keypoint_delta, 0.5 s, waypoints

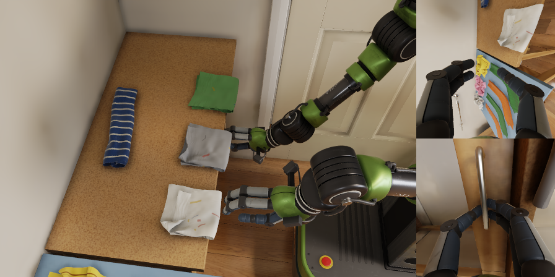R 10 1012 694, -99 8 9, -8 -100 1, 2, tips 0 -11 146, 12 8 147, -12 8 147. L 37 736 333, -84 53 12, 52 85 -8, 40, tips 0 29 145, 12 -28 147, -12 -28 146. Base. Camera 1697, -2 82 57, 100 3 0

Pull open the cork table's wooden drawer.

R500500500499495500500504500t500529482i500478488m500478488 L500500500502504500497497500t500501500i500500500m500499500
